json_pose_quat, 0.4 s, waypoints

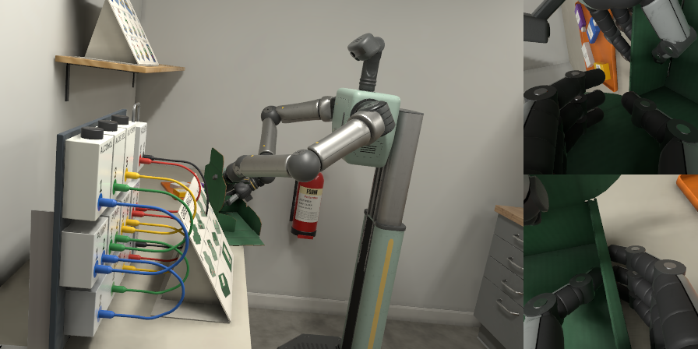R 560 -106 889, 79 6 -61, 11 -99 4, 2, tips 0 -14 142, 23 5 145, 0 6 146, -23 8 146. L 576 -58 976, 27 -84 -47, -2 49 -87, 16, tips 0 20 145, 23 -15 147, 0 -13 147, -23 -14 147. Base. Camera 579 1816 1451, -9 -97 -21, -99 6 13
{"right": {"position": [0.560, -0.106, 0.889], "rotation": [0.005, -0.897, -0.059, -0.439], "gripper": 0.002, "thumb": [0.000, -0.014, 0.142], "index": [0.023, 0.005, 0.145], "middle": [0.000, 0.006, 0.146], "ring": [-0.023, 0.008, 0.146]}, "left": {"position": [0.576, -0.058, 0.976], "rotation": [0.115, -0.078, 0.855, -0.500], "gripper": 0.016, "thumb": [0.000, 0.020, 0.145], "index": [0.023, -0.015, 0.147], "middle": [0.000, -0.013, 0.147], "ring": [-0.023, -0.014, 0.147]}, "base": [0.000, 0.000, 0.000]}

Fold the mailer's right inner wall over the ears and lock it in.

{"right": {"position": [0.557, -0.108, 0.872], "rotation": [0.001, -0.901, -0.063, -0.430], "gripper": 0.000, "thumb": [0.000, 0.012, 0.128], "index": [0.023, -0.009, 0.139], "middle": [0.000, -0.011, 0.138], "ring": [-0.023, -0.010, 0.138]}, "left": {"position": [0.592, -0.094, 0.962], "rotation": [0.114, -0.089, 0.853, -0.501], "gripper": 0.001, "thumb": [0.000, 0.012, 0.145], "index": [0.023, -0.007, 0.147], "middle": [0.000, -0.006, 0.147], "ring": [-0.023, -0.005, 0.147]}}
